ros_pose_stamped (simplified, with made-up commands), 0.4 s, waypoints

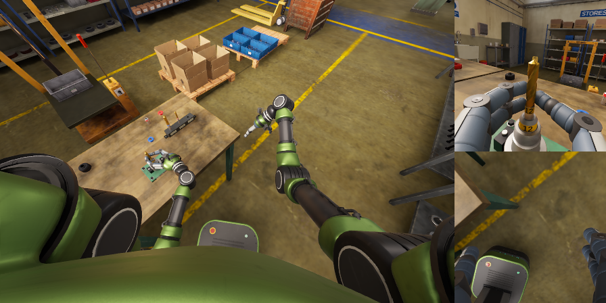R 663 -94 71, 12 5 -99, 38 -92 0, 126, tips 0 -75 146, 12 74 147, -12 74 147. L 400 437 119, 9 100 2, 100 -9 0, 5, tips 0 12 145, 12 -10 146, -12 -10 146. Camera 100 10 778, 50 7 -86, 14 -99 0
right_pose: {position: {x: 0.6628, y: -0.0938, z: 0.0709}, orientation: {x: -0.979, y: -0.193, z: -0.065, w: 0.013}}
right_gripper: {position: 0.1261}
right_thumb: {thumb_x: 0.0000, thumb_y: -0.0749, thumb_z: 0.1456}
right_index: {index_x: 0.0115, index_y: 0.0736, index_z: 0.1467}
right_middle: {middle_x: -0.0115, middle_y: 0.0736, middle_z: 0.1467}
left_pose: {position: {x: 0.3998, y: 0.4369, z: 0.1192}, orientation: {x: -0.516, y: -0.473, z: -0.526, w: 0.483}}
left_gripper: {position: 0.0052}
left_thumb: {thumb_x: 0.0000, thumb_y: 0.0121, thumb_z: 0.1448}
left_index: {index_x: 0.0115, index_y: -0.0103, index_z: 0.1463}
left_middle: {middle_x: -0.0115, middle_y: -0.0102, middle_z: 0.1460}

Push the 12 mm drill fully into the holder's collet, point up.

right_pose: {position: {x: 0.6626, y: -0.0939, z: 0.0710}, orientation: {x: -0.979, y: -0.193, z: -0.065, w: 0.012}}
left_pose: {position: {x: 0.3992, y: 0.4337, z: 0.1189}, orientation: {x: -0.517, y: -0.473, z: -0.526, w: 0.483}}
left_gripper: {position: 0.0069}
left_thumb: {thumb_x: 0.0000, thumb_y: 0.0141, thumb_z: 0.1450}
left_index: {index_x: 0.0115, index_y: -0.0119, index_z: 0.1465}
left_middle: {middle_x: -0.0115, middle_y: -0.0118, middle_z: 0.1461}
